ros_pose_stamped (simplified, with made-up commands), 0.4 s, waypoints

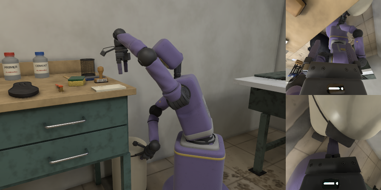R 350 -36 330, 55 -39 -74, 1 -88 48, 0. L 403 116 907, -8 0 -100, 0 -100 0, 68. Camera 7 1115 1044, 27 -93 -24, -96 -28 0
right_pose: {position: {x: 0.3502, y: -0.0360, z: 0.3296}, orientation: {x: 0.929, y: 0.076, z: 0.276, w: 0.234}}
right_gripper: {position: 0.0000}
left_pose: {position: {x: 0.4025, y: 0.1162, z: 0.9071}, orientation: {x: 0.999, y: 0.001, z: -0.038, w: 0.002}}
left_gripper: {position: 0.0680}

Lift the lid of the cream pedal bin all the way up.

right_pose: {position: {x: 0.3499, y: -0.0354, z: 0.3542}, orientation: {x: 0.929, y: 0.076, z: 0.276, w: 0.233}}
right_gripper: {position: 0.0001}
left_pose: {position: {x: 0.4025, y: 0.1164, z: 0.9071}, orientation: {x: 0.999, y: 0.001, z: -0.038, w: 0.002}}
